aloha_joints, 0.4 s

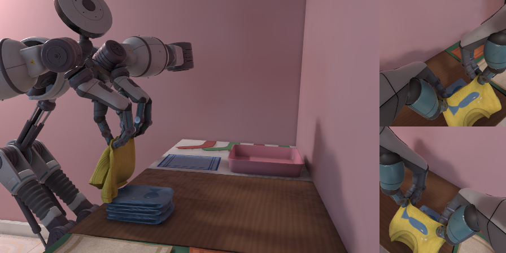R joints -12 75 58 116 94 -69 4, 552 -531 220, -6 16 -99, 97 23 -2, 0, tips 25 50 152, 30 72 154, 5 70 153. L joints 131 -10 -91 98 61 -86 107, 547 -410 224, -5 -16 -99, -99 11 3, 0, tips 21 -50 151, 31 -70 155, 5 -65 152. Torso joints 359. Base. Camera 995 -1433 401, -25 96 -14, 97 26 3
[2.280, -0.180, -1.591, 1.707, 1.068, -1.503, 1.872, 0.00, 0.021, -0.050, 0.151, 0.031, -0.070, 0.155, 0.005, -0.065, 0.152, -0.218, 1.314, 1.013, 2.028, 1.637, -1.206, 0.062, 0.00, 0.025, 0.050, 0.152, 0.030, 0.072, 0.154, 0.005, 0.070, 0.153, 0.359, 0.000, 0.000, 0.000]

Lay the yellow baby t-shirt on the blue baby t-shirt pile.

[2.247, -0.159, -1.587, 1.651, 1.095, -1.457, 1.809, 0.00, 0.024, -0.069, 0.144, 0.029, -0.054, 0.148, 0.006, -0.062, 0.151, -0.230, 1.405, 0.961, 1.963, 1.662, -1.181, 0.079, 0.00, 0.024, 0.070, 0.144, 0.029, 0.058, 0.149, 0.006, 0.064, 0.151, 0.360, 0.000, 0.000, 0.000]
